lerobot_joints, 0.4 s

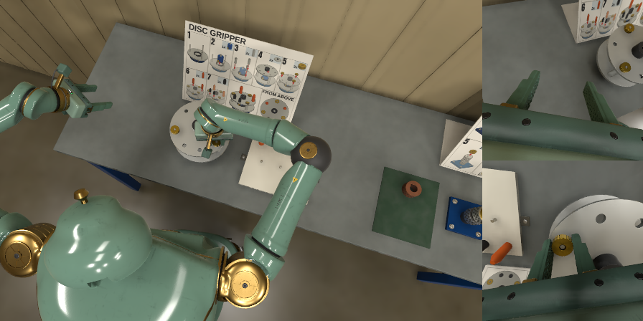R joints 109 27 -112 103 -107 86 -141, 451 -103 991, -1 -1 -100, -16 99 0, 28. L joints 113 71 -103 119 -107 59 -5, 506 251 1109, 50 -41 -76, -63 -78 0, 66. Torso joints 351. Base. Camera 106 -219 2007, 28 3 -96, 13 -99 1
{"right_j1.pos": 108.8, "right_j2.pos": 26.6, "right_j3.pos": -111.6, "right_j4.pos": 103.3, "right_j5.pos": -107.0, "right_j6.pos": 86.4, "right_j7.pos": -141.2, "right_grip.pos": 26, "left_j1.pos": 113.3, "left_j2.pos": 71.1, "left_j3.pos": -102.6, "left_j4.pos": 119.0, "left_j5.pos": -106.5, "left_j6.pos": 59.2, "left_j7.pos": -5.2, "left_grip.pos": 60, "t1.pos": 351.2, "forward.pos": 0.0, "left.pos": 0.0, "turn_left.pos": 0.0}

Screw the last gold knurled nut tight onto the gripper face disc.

{"right_j1.pos": 107.1, "right_j2.pos": 27.2, "right_j3.pos": -109.5, "right_j4.pos": 103.2, "right_j5.pos": -109.0, "right_j6.pos": 88.5, "right_j7.pos": -113.3, "right_grip.pos": 18, "left_j1.pos": 113.3, "left_j2.pos": 71.1, "left_j3.pos": -102.6, "left_j4.pos": 119.0, "left_j5.pos": -106.5, "left_j6.pos": 59.2, "left_j7.pos": -5.3, "left_grip.pos": 60, "t1.pos": 351.2, "forward.pos": 0.0, "left.pos": 0.1, "turn_left.pos": 0.0}
